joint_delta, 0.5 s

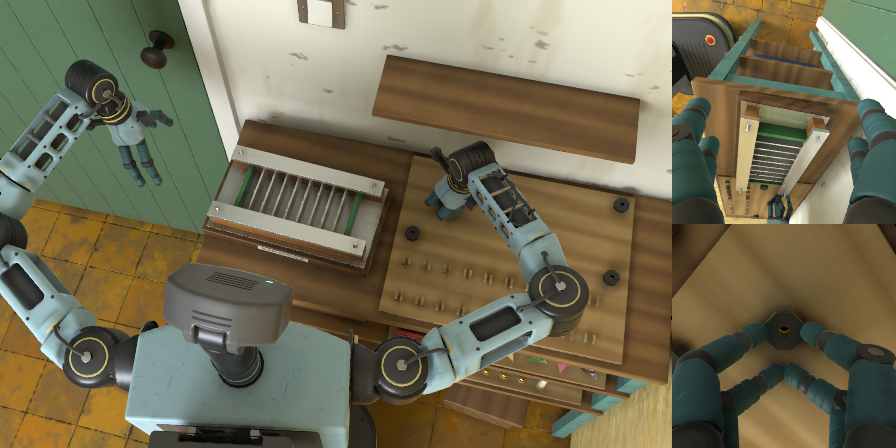R joints 96 69 -104 98 92 -73 82, 497 -345 26, 11 8 -99, 60 -80 0, 24, tips 19 -20 131, 19 20 131, -19 6 126, -19 -7 126. L joints 105 54 -90 87 -70 95 35, 512 245 185, -1 -24 -97, 100 -1 0, 112, tips 19 66 131, 19 -66 131, -19 -66 131, -19 66 131. Torso joints 577. Base. Camera -209 -183 1409, 43 5 -90, 5 -100 -3

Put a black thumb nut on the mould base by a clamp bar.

R541507544634449500642485t500514495i500479492m500495499r500505499 L500500500499500500499500
